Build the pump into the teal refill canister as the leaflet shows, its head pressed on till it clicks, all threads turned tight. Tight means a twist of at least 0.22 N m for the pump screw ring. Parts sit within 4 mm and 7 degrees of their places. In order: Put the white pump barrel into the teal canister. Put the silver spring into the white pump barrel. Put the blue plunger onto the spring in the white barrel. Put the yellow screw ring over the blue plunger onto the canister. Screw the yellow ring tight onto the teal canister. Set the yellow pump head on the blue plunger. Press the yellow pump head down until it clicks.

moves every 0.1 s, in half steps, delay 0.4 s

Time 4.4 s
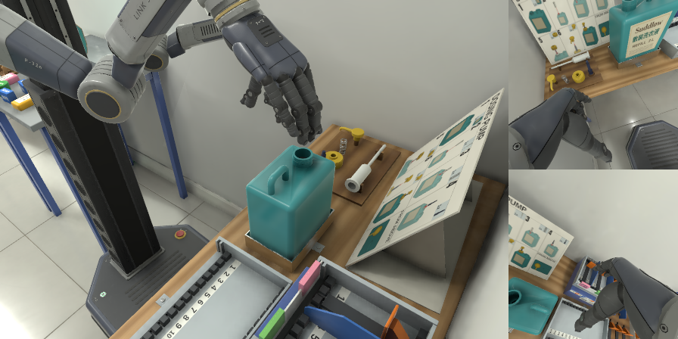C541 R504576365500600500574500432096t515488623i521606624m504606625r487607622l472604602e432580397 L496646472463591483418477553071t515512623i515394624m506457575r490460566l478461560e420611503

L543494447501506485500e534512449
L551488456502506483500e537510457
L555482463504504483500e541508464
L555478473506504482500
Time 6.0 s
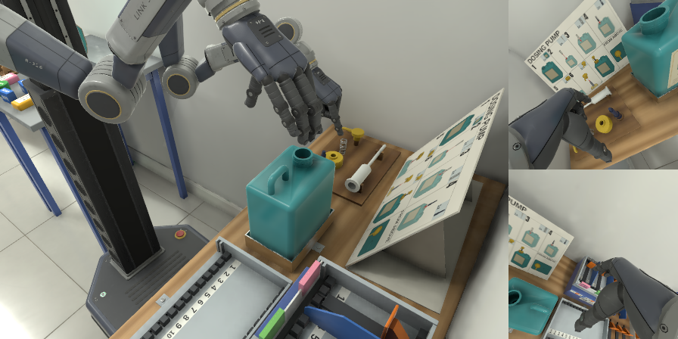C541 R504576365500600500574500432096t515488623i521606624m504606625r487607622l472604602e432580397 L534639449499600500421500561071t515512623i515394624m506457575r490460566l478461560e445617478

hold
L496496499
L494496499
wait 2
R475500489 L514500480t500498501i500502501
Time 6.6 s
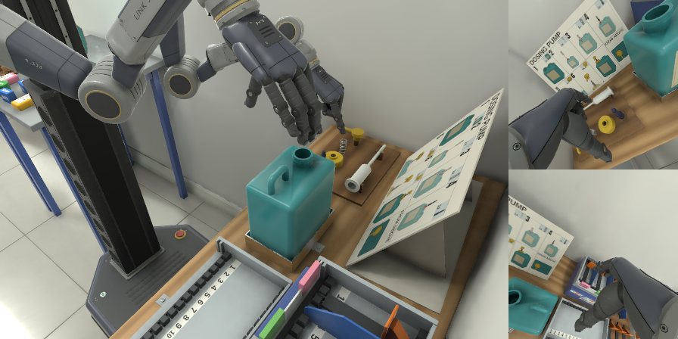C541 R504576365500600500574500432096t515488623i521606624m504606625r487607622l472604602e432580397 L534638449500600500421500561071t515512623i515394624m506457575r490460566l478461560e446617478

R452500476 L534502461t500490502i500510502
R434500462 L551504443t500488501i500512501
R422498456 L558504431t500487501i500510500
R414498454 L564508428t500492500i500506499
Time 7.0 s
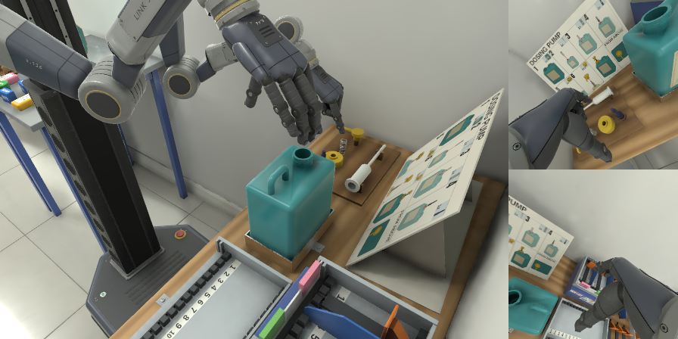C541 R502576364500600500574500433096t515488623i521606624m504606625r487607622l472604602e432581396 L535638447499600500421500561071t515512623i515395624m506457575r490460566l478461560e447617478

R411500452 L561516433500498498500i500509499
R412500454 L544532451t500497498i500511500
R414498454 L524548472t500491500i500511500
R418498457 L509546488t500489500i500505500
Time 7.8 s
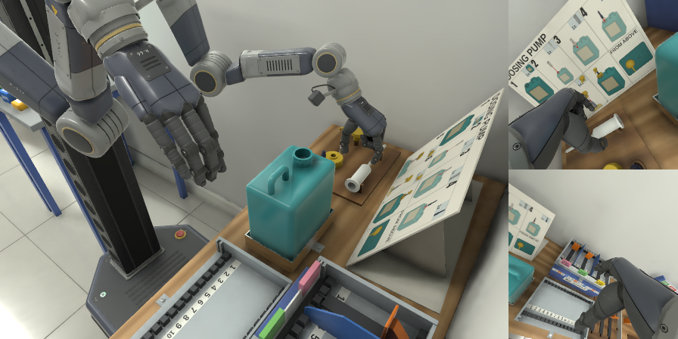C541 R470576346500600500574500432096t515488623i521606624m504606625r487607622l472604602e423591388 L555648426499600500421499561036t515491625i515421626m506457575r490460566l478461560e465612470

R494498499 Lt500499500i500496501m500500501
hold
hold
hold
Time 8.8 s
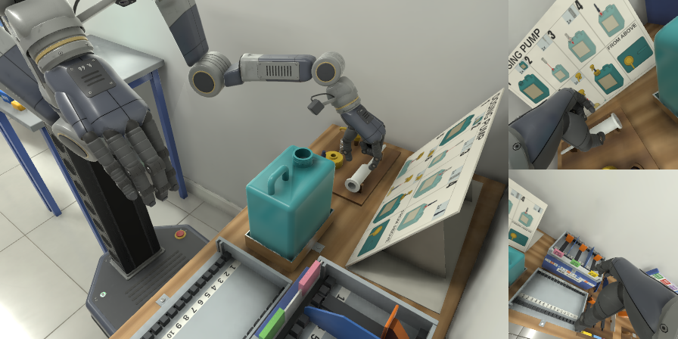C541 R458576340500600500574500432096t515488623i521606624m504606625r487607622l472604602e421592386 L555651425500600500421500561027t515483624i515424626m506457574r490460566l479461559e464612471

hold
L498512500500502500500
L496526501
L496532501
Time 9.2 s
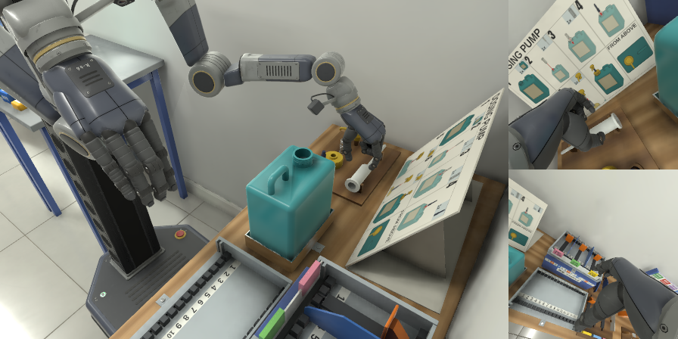C541 R458576340500600500574500433096t515488623i521606624m504606625r487607622l472604602e422591387 L555651426500600500421500561027t515483624i515424626m506457574r490460566l479461559e464612471

L498530500
L498528500
L498528500
L498526500
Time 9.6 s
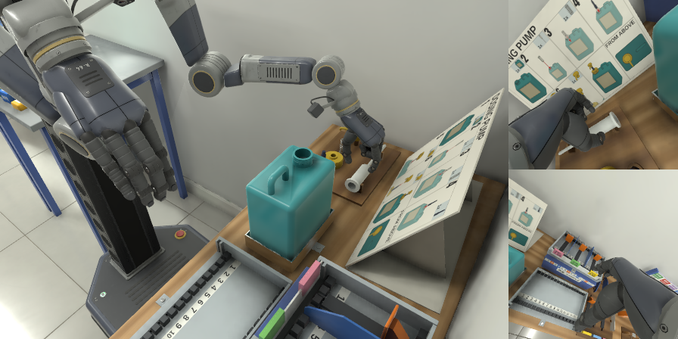C541 R458576339500600500574500432096t515488623i521606624m504606625r487607622l472604602e422591387 L555655426500600500421500562027t515483624i515424626m506457574r490460566l479461559e464612471

L498522500
L496512501
hold
hold
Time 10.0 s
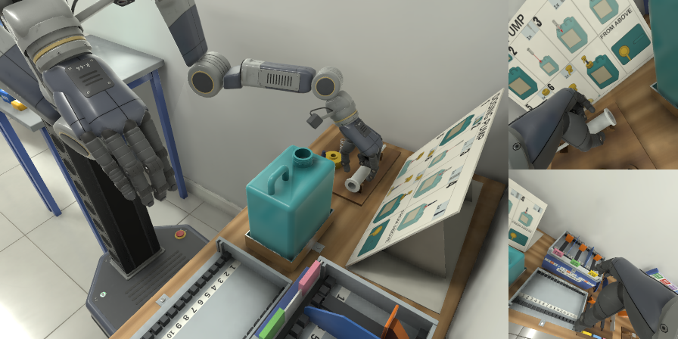C541 R458576339500600500574500432096t515488623i521606624m504606625r487607622l472604602e422591387 L555662426500600500421500562027t515483624i515424626m506457574r490460566l479461559e464612471

hold
Lt500496500i500505500
Lt500495500
Lt500495500i500506500
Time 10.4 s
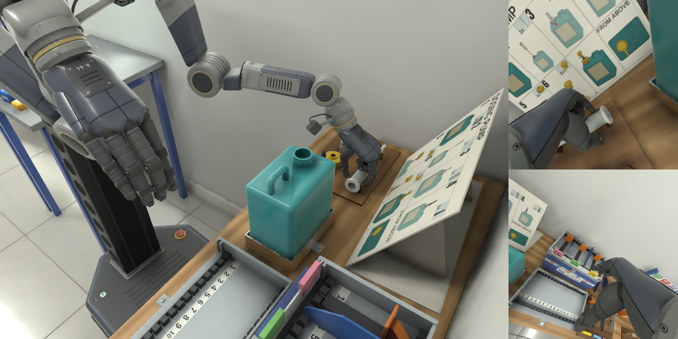C541 R458576339500600500574500432096t515488623i521606624m504606625r487607622l472604602e422591387 L555665426500600500421500561027t515483624i515424626m506457574r490460566l479461559e463612471

Lt500496500i500506500
Lt500496500i500506500
Lt500496500i500506500
Lt500496500i500501499
Lt500496500
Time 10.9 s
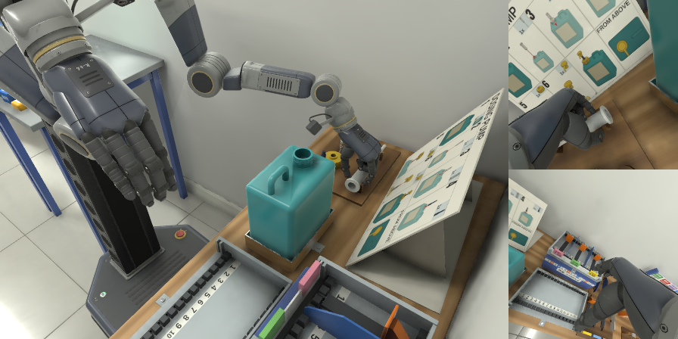C541 R458576339500600500574500432096t515488623i521606624m504606625r487607622l472604602e422591387 L555665426500600500421500561020t515478624i515429626m506457574r490460566l479461559e463612471

Lt500497499i501507498
L498498500t500491498i501514497m500500497r500499498l500500498
Lt501485496i503520495r500500497
Lt501484495m500500497r500500497l501500497
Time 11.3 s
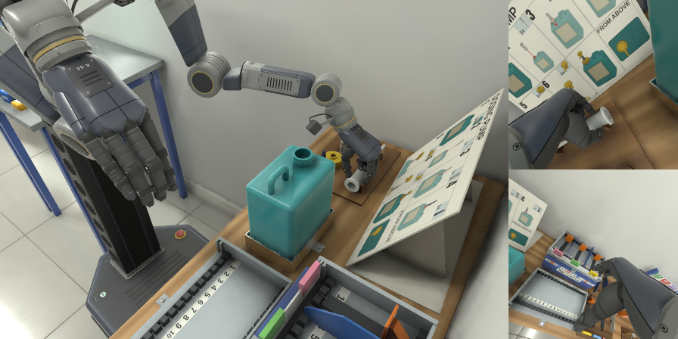C541 R458576339500600500574500432096t515488623i521606624m504606625r487607622l472604602e422591387 L555665426500600500421500561014t515474625i515433626m506457574r490460566l479461559e463612471

Lt501483495m500500497r500500497
Li502518494m500500497r500500497l501500498
Lm500500497r500500497l500500498
Lm500500497r500500497l500500498
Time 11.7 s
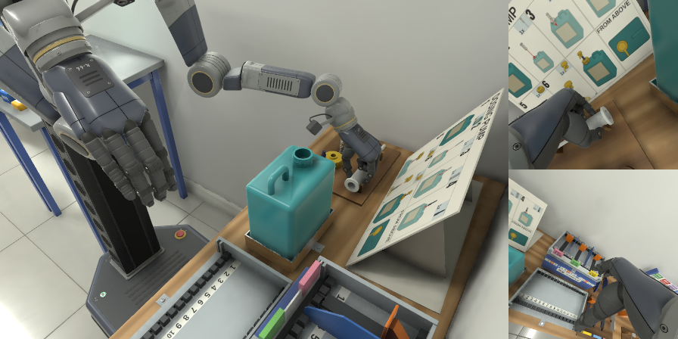C541 R458576339500600500574500432096t515488623i521606624m504606625r487607622l472604602e422591387 L555665425500600500421500561012t515474624i515436625m507457572r490460564l479461558e463612471

hold
L498494500m500500497r500499498l500499498
L498474500
L498450498
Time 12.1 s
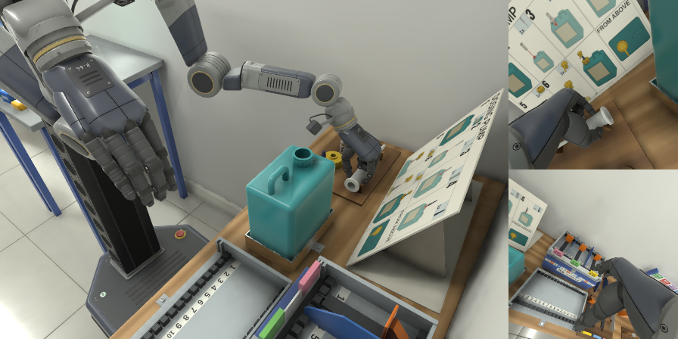C541 R458576339500600500574500432096t515488623i521606624m504606625r487607622l472604602e422591387 L555665426500600500421500561012t515473624i515435626m507457567r491460559l479461554e463612471

L496432499493500506500m500499498r499499499l500499499
L493420497484500512500
L491408498479500517500
L491400498476500520500r500499499l500499499
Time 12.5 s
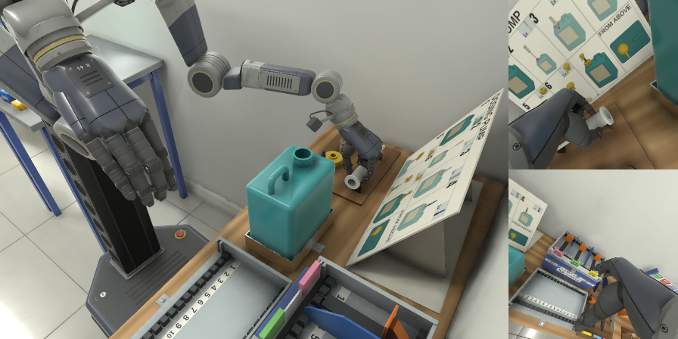C541 R458576339500600500574500432096t515488623i521606624m504606625r487607622l472604602e422591387 L555661426500600500421500561012t515473624i515436626m507457565r491459558l479460552e463612471

L491396496472500521500
L489398496472500521500
L489398496474502522500
L488398494474502522500
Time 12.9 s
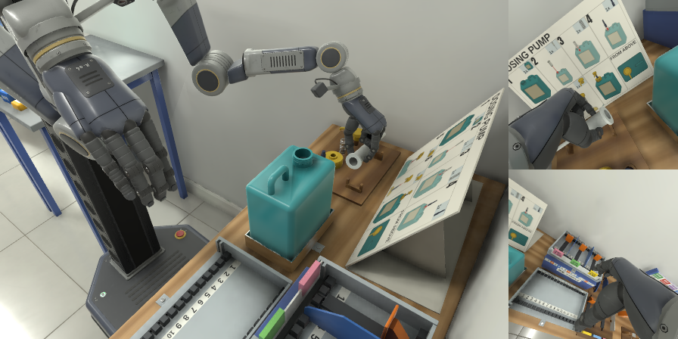C541 R458576339500600500574500432096t515488623i521606624m504606625r487607622l472604602e422591387 L554643425490599488421500561012t515473624i515436625m507456563r490459557l478459552e466611470

L488400494472500521500
L489402496472500521500
L484406493472500523500
L479414488472500523500e526480496
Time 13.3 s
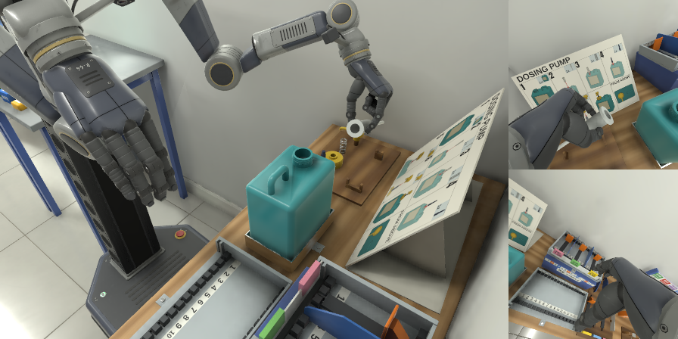C541 R458576340500600500574500432096t515488623i521606624m504606625r487607622l472604602e422591387 L551617422473590466421500562012t515473624i515436625m507456563r490458556l478458551e477605468

L472422484474500520500
L469430480474500520500
L464440477472500521500
L462450476472500521500
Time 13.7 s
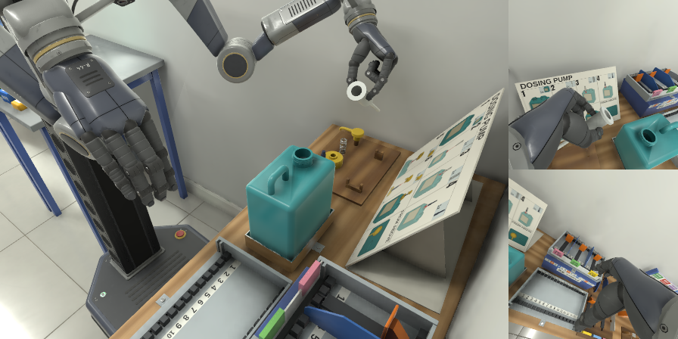C541 R458576340500600500574500432096t515488623i521606624m504606625r487607622l472604602e422591387 L547596420459575448421500561012t515473624i515436625m507456563r490458556l478458551e484601467

L460462476472502521500
L462472476472500523500
L459478474472500523500
L457482473472500521500
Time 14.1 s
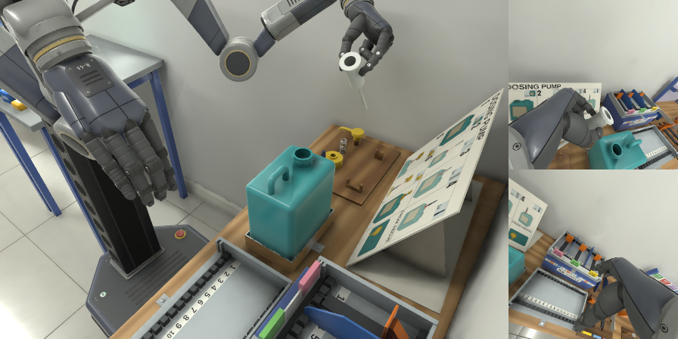C541 R458576340500600500574500432096t515488623i521606624m504606625r487607622l472604602e422591387 L540582415449555434421500561012t515473624i515436625m507456563r490458556l478458551e483600464

L454486469472500521500
L450492468474500520500
L450496468475500518500
L455498471477500517500
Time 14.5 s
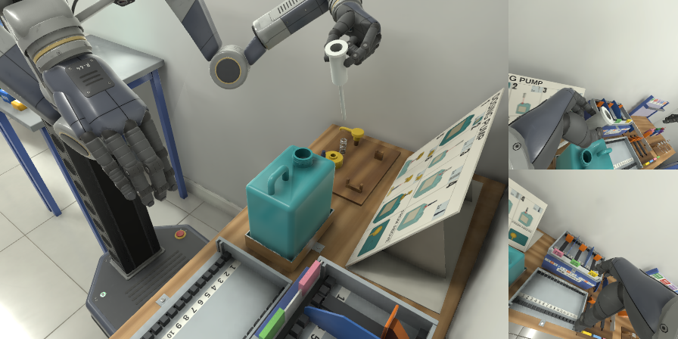C541 R458576340500600500574500432096t515488623i521606624m504606625r487607622l472604602e422591387 L531576409442531425421500561012t515473624i515436625m507456563r490458556l478458551e476604461

L464500477483500514500
L474502485488500509500
L486502493
L496500499498500500500
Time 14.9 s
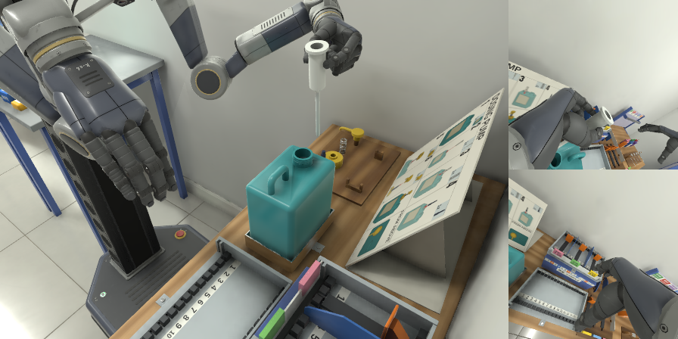C541 R458576339500600500574500432096t515488623i521606624m504606625r487607622l472604602e422591387 L521574402439507421421500561012t515473624i515436625m507456563r490458556l478458551e464610461

hold
hold
L498510502
L501524504500500502500
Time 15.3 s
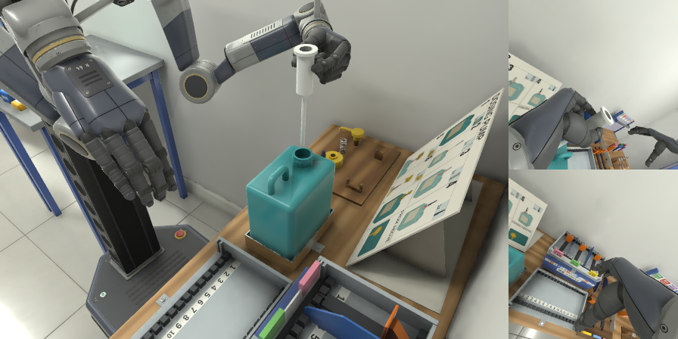C541 R458576339500600500574500432096t515488623i521606624m504606625r487607622l472604602e422591387 L517574400439500421421500561012t515473624i515436625m507456563r490458556l478458551e459612462

L501534504
L498542502
L498556500
L498564500
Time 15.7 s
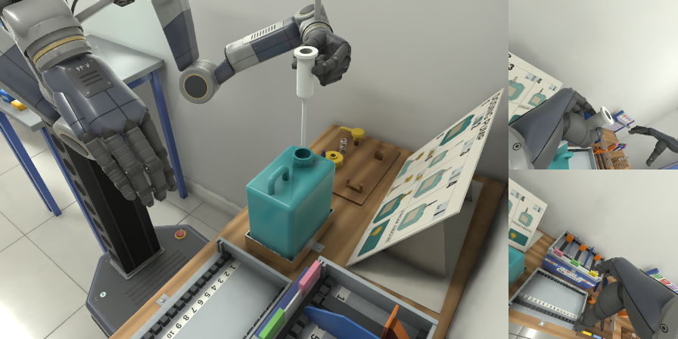C541 R458576339500600500574500432096t515488623i521606624m504606625r487607622l472604602e422591387 L518576400439500421421500561012t515473624i515436625m507456563r490458556l478458551e459612462

L496568501
L496568501
L498562500
L498552500
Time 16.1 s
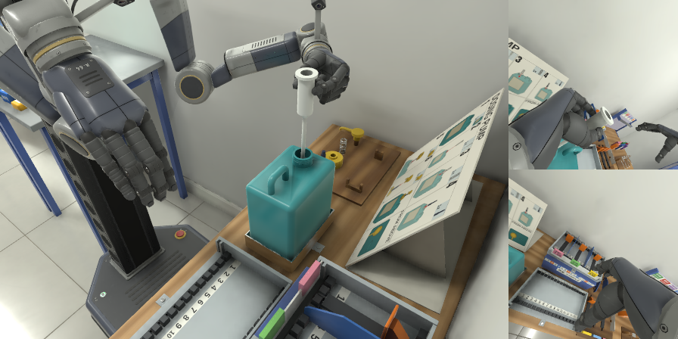C541 R458576339500600500574500432096t515488623i521606624m504606625r487607622l472604602e422591387 L518587400439500421421499561012t515473624i515436625m507456563r490458556l478458551e456613464

L498538500
L498528500
L496522501
L496520501t503483495m500499500r500499500
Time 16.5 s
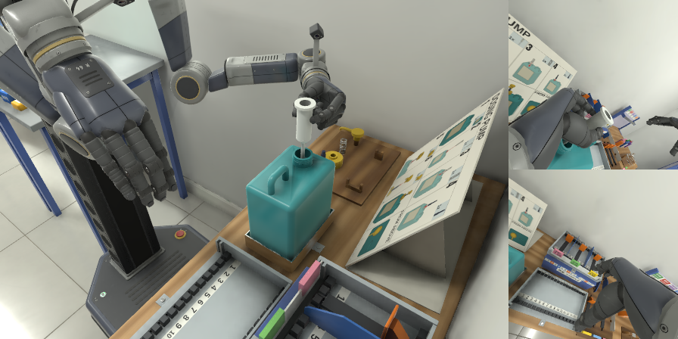C541 R458576339500600500574500432096t515488623i521606624m504606625r487607622l472604602e422591387 L518602400439499421421499561012t515473624i515436625m507456563r490458556l478458551e453614466

L498520500
L498522500
L498526500
L498528500
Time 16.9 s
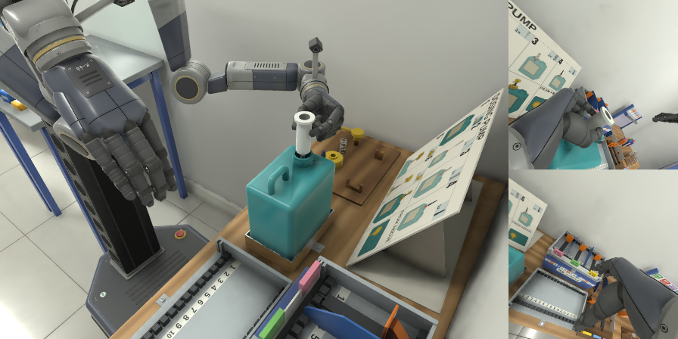C541 R458576339500600500574500432096t515488623i521606624m504606625r487607622l472604602e422591387 L518608400439500421421499561012t515473624i515436625m507456563r490458556l478458551e452615467

L498528500
L498524500
L496512501
L496502501t500483495
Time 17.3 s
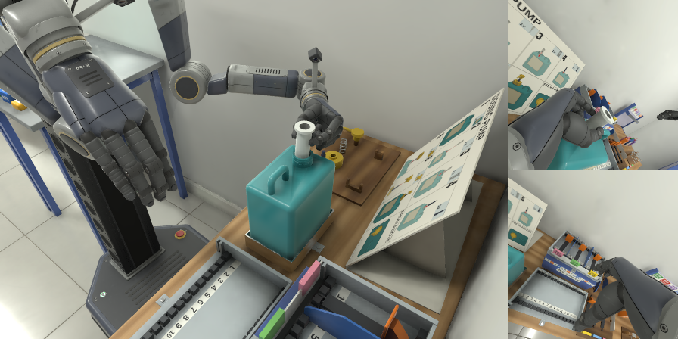C541 R458576339500600500574500432096t515488623i521606624m504606625r487607622l472604602e422591387 L518615400439500421421499561013t516473624i515436625m507455563r490457556l478458551e452615467

hold
hold
L498500500t501492498i501509498
L498500500498500498500t501500500i500501500
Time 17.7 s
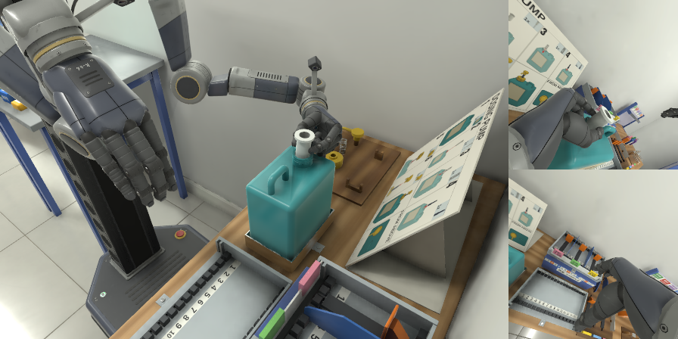C541 R458576339500600500574500432096t515488623i521606624m504606625r487607622l472604602e422591387 L518618400439500421421499561013t516473624i515436625m507455563r490457556l478458551e452615467

Lt501501500i500499500
Lt500502500i500497500
Lt500503500i500496500
Lt500507500i500491500m500501503r500501502l500501501
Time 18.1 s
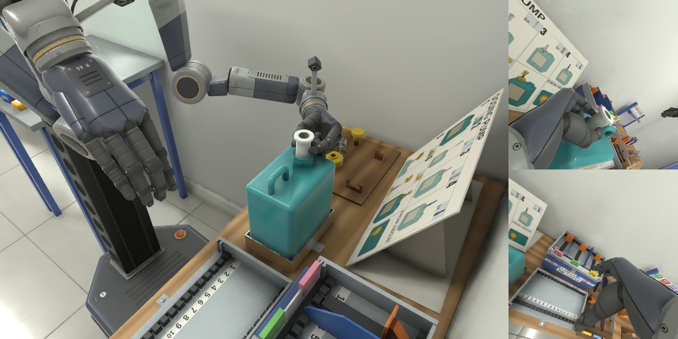C541 R458576339500600500574500432096t515488623i521606624m504606625r487607622l472604602e422591387 L518618400439500421421500561014t516474624i515435626m507455563r490457556l478458551e452615467

Lt499508500i500490500m500501506r500502505l501503503
L498496500m500500506l500501504
L501482506504500499500m499500506r500501509l500501504
L505470513507500496500m499501505r500501508l500499504
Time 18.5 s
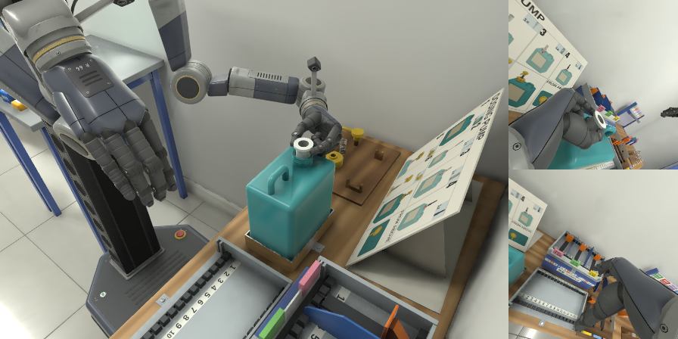C541 R458576339500600500574500432096t515488623i521606624m504606625r487607622l472604602e422591387 L518618400439500421421500561021t516478624i515429626m507455564r490458556l478458551e452615467

L512476526516500488500m500501504r500500504
L519490539523498484500l500500502
L522498544527496482500
L523500546529498481500
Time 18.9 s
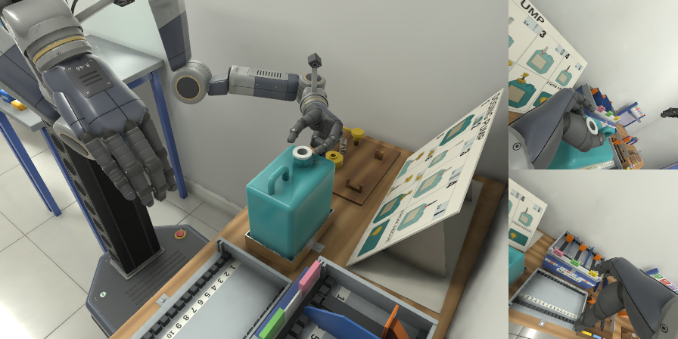C541 R458576339500600500574500432096t515488623i521606624m504606625r487607622l472604602e422591387 L519615402439503421421499561030t515484624i515422626m506456572r490460566l478460556e453615467

L523500546529498481500l501500501
L522502544529496481500
L522500544529498481500l501501501
L522500544529498481500
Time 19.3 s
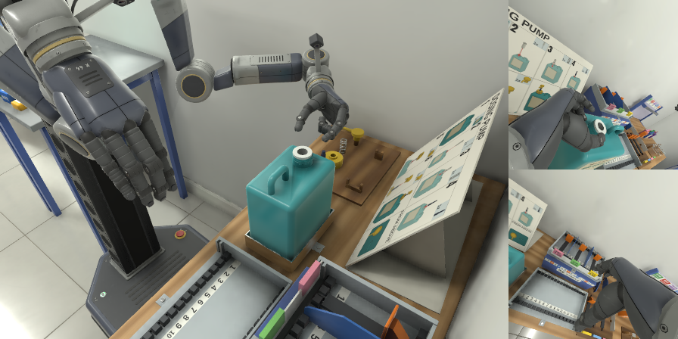C541 R458576340500600500574500432096t515488623i521606624m504606625r487607622l472604602e422591387 L523615409442523422420498559030t515484624i515422626m506456574r490460567l478460558e455614467

L522500544529496481500
L522502544529496481500
L520502545530498481500
L520502543530498481500
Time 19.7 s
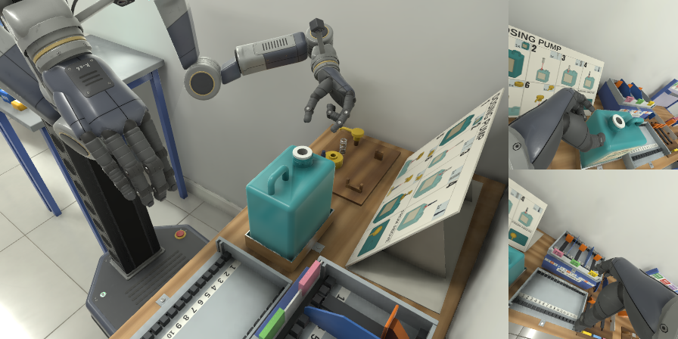C541 R458576339500600500574500432096t515488623i521606624m504606625r487607622l472604602e422591387 L529617420449547429418497557030t515484624i515422626m506456574r490460567l479461559e460613468

L522502542529498481500
L522502542529498481500
L519502541529496481500
L519504539529496481500
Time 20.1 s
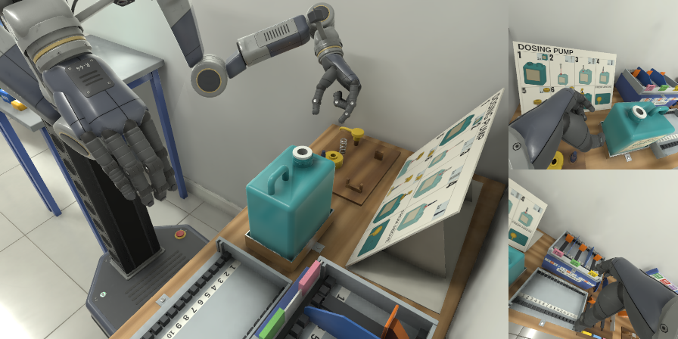C541 R458576340500600500574500432096t515488623i521606624m504606625r487607622l472604602e422591387 L535618430459569441416497554030t515484624i515422626m506456574r490460567l479461559e464612469

L519508537529498481500
L518510535529498481500
L515514531529496481500
L513516530529496481500
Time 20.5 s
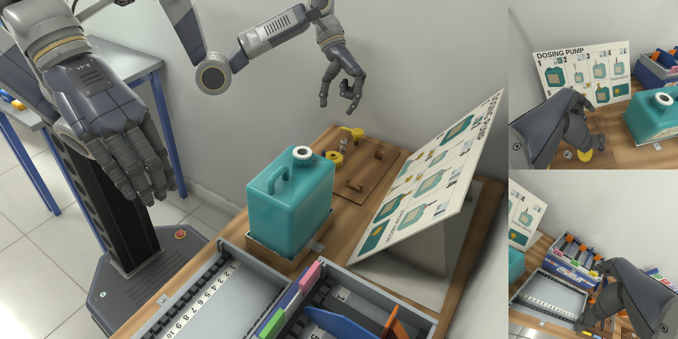C541 R458576340500600500574500432096t515488623i521606624m504606625r487607622l472604602e422591387 L542621441473587459414497551030t515484624i515422626m506456574r490460567l479461559e466611471

L512520526529496481500
L512524524529498481500
L512530526525498484500
L513542530522498487500
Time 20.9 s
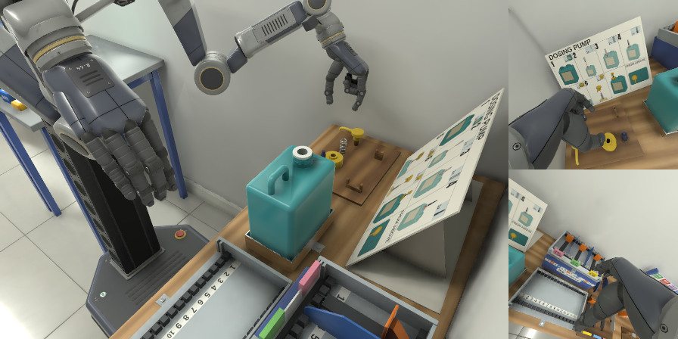C541 R458576340500600500574500432096t515488623i521606624m504606625r487607622l472604602e422591387 L547624449487597479413498549030t515484624i515422626m506456574r490460567l479461559e465612472

L515564531
L515582529
L509582521
L502572510
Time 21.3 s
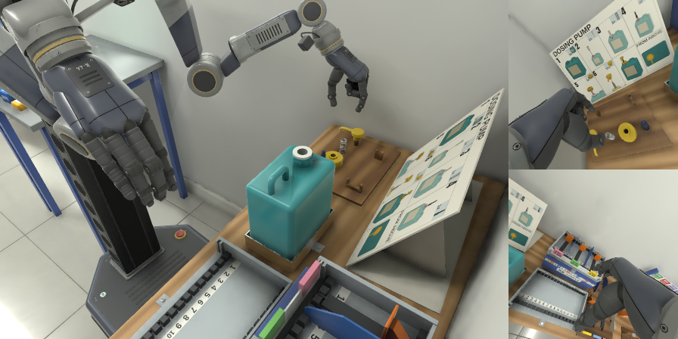C541 R458576339500600500574500432096t515488623i521606624m504606625r487607622l472604602e422591387 L550630455498600496412500547030t515484624i515422626m506456574r490460567l479461559e461613473

L499552504
L498534500
L496516499
L496504501
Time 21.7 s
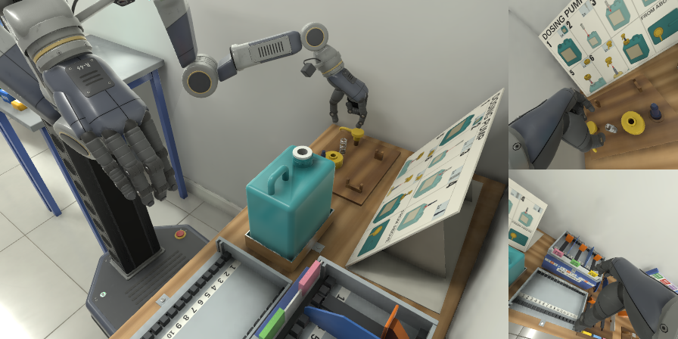C541 R458576340500600500574500432096t515488623i521606624m504606625r487607622l472604602e422591387 L553649461499600499412500547030t515484624i515422626m506456574r490460567l479461559e457615475

L498498500
hold
hold
hold
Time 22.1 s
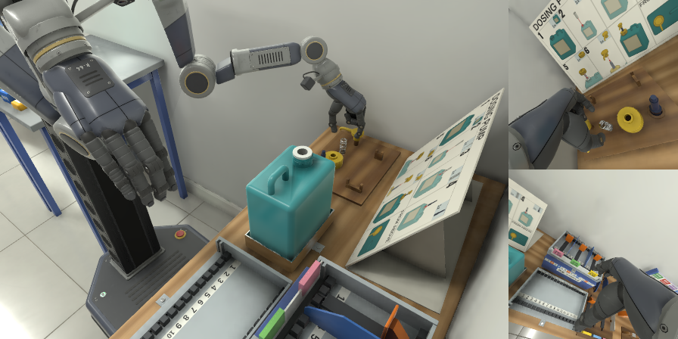C541 R458576340500600500574500432096t515488623i521606624m504606625r487607622l472604602e422591387 L553655461500600499412500547030t515484624i515422626m506456574r490460567l479461559e455615475

L496514501502498498500t500495500i500506499
L494528501
L494532499502500500500t500495500i500506500
L496526499t500496500i500504500
L496514501t500496500
L498502500i500503500
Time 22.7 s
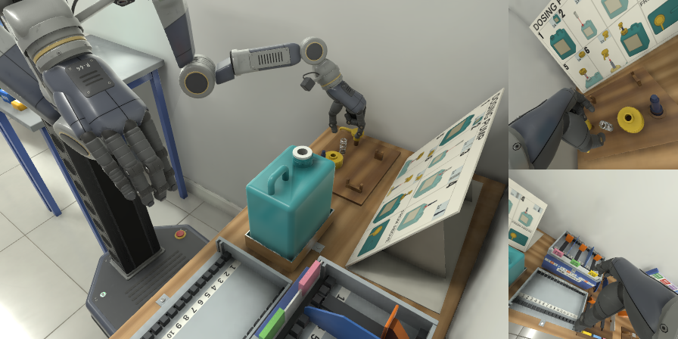C541 R458576339500600500574500432096t515488623i521606624m504606625r487607622l472604602e422591387 L553656461500600500411500546028t515483624i515424626m506456574r490460567l479461559e455615475

Lt501485496i502516496m500500498r500500498l500500499
Lt500496499i500504499m499500500r500500499l499500500
Lt499500501i499500501m500500501l500500501
Lt499504501i499496501l500500501
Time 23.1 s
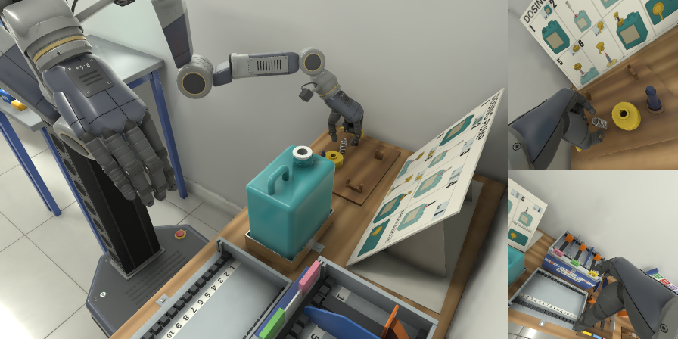C541 R458576340500600500574500432096t515488623i521606624m504606625r487607622l472604602e422591387 L553662461500600501411500546018t515477624i515430625m507456574r490460567l479461559e454615475

Lt501496499i501505499m500500499r500500499l501500499
Lt501488497i502512497m500500497r500500497l501500497
Lt500497501i500501501m500500501r500500501l501500500
Lt500502501i499496501m500500502l500500501
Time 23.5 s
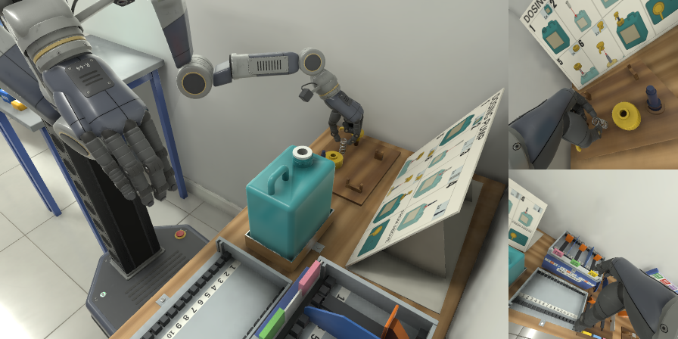C541 R458576340500600500574500432096t515488623i521606624m504606625r487607622l472604602e422591387 L553662461500600501411500546011t515472624i515435625m506457574r490460565l479461560e454615475

Lt500497499i500503499m499500500r499500500l500499500
Lt501488497i501512497m500500497r500500497l500500497
Lt501487496i502513496
Lt501488497m500500497r500500497l501500498
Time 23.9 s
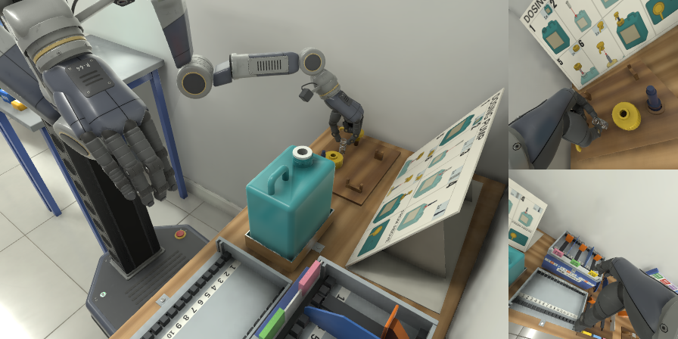C541 R458576340500600500574500432096t515488623i521606624m504606625r487607622l472604602e422591387 L553661461500600501411500546005t515468623i516439624m506457572r490460564l479461558e454615475

Lm500500497r500500497l501499498
Lm500500497l501499498
Lm500500497r500500497l500500498
L498494500m500500497l500500498
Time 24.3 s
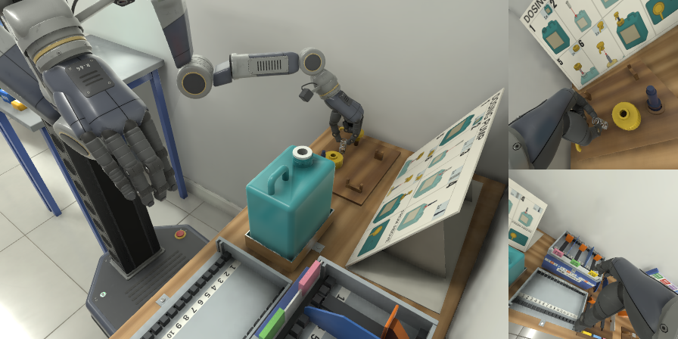C541 R458576340500600500574500432096t515488623i521606624m504606625r487607622l472604602e422591387 L553661461500600501411500546004t515467623i516440625m506457571r490460563l479461557e454615475

L498470500m500500497r500499497l500500498
L498442500
L495418497m500499498l500499499
L492402492m500499498r499499499l500499499
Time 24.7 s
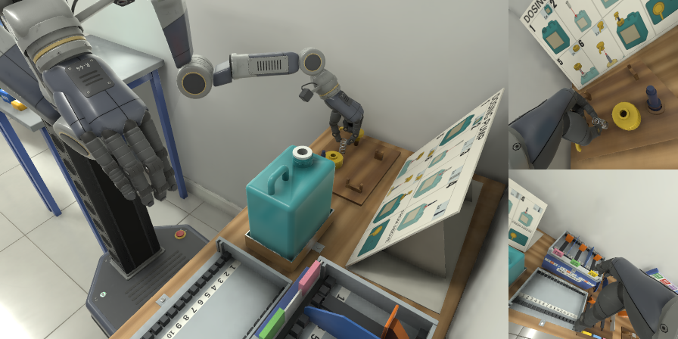C541 R458576340500600500574500432096t515488623i521606624m504606625r487607622l472604602e422591387 L553661461500600501411500546004t515467624i516440624m506456567r490460559l479460554e454615475

L488396484
L484396475
L477400464r500498499l500499499
L471406455
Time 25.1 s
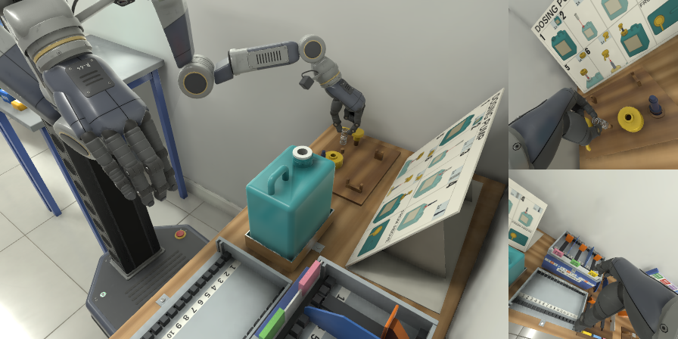C541 R458576340500600500574500432096t515488623i521606624m504606625r487607622l472604602e422591387 L553650461501600500411500546004t515467624i516440624m506456564r491459557l479460552e455615475

L465416444
L460426433
L455438426
L451450419
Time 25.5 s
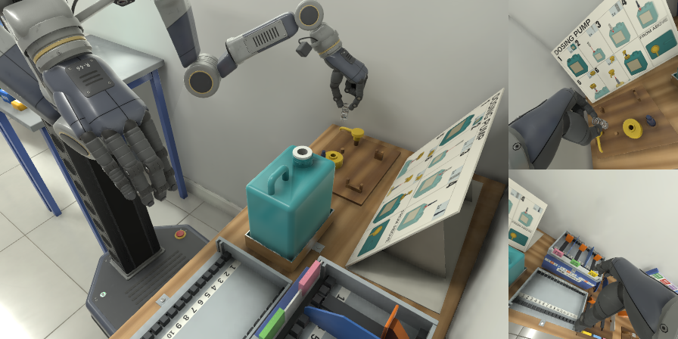C541 R458576340500600500574500432096t515488623i521606624m504606625r487607622l472604602e422591387 L549625454501600501411500546004t515467624i516440624m507455563r490457556l478458551e461613472

L449462413
L447470412
L447476412
L447482410
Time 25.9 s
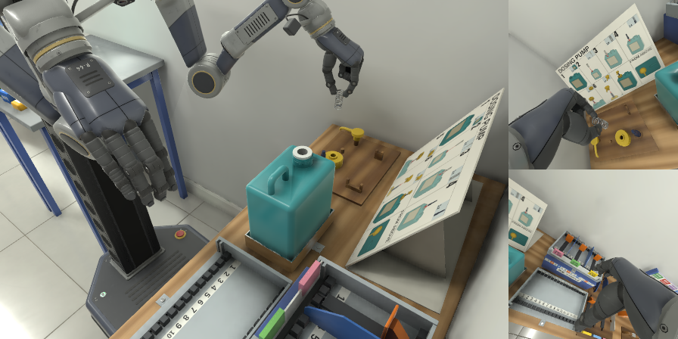C541 R458576339500600500574500432096t515488623i521606624m504606625r487607622l472604602e422591387 L540610439501600501411500546004t515467624i516440624m507455563r490457556l478458551e464611467

L446484408
L447486412
L455496426
L465510446
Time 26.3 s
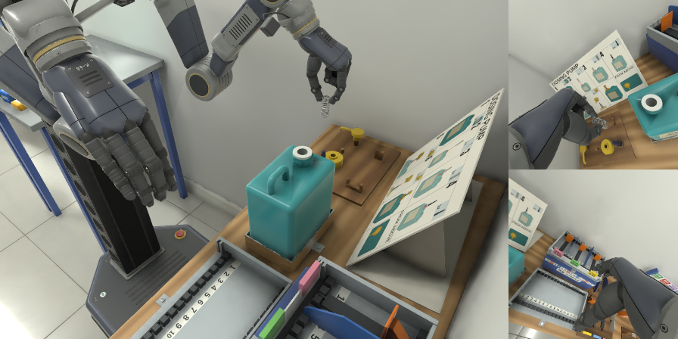C541 R458576339500600500574500432096t515488623i521606624m504606625r487607622l472604602e422591387 L528604419501600501411500546004t515467624i516440624m507455563r490457556l478458551e464610461

L481522471
L494528493
L498520502
hold
